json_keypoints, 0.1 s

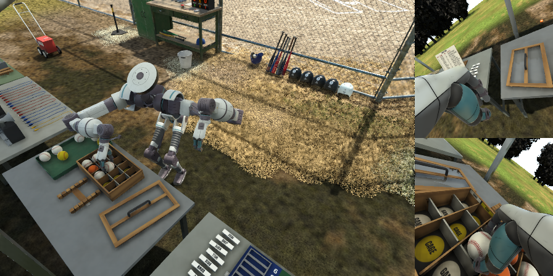R 694 -41 92, 0 0 -100, 100 8 0, 43, tips 21 14 153, 21 100 154, 9 55 79. L 534 594 340, 0 1 -100, -99 -13 0, 15, tips 21 -40 154, 34 -75 155, 9 -75 155. Base. Camera 1503 1026 1355, -69 -27 -67, -35 94 -1
{"right": {"points": [694.2, -41.5, 211.6, 662.7, -43.6, 91.7, 725.2, -38.5, 91.5], "thumb": [21.0, 14.4, 153.1], "index": [21.1, 100.1, 154.4], "middle": [8.9, 54.9, 79.4]}, "left": {"points": [534.8, 593.4, 459.6, 517.2, 592.1, 339.7, 551.5, 596.8, 339.6], "thumb": [21.3, -40.3, 153.6], "index": [33.7, -75.0, 154.9], "middle": [9.2, -75.4, 154.8]}, "base": [0.0, 0.0, 0.000]}

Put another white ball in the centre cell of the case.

{"right": {"points": [695.9, -41.2, 210.9, 671.4, -42.7, 90.9, 719.8, -38.8, 90.8], "thumb": [21.0, 17.4, 153.1], "index": [21.1, 97.1, 154.4], "middle": [8.9, 55.9, 79.4]}, "left": {"points": [534.9, 593.1, 459.6, 517.3, 592.0, 339.6, 551.5, 596.7, 339.5]}}
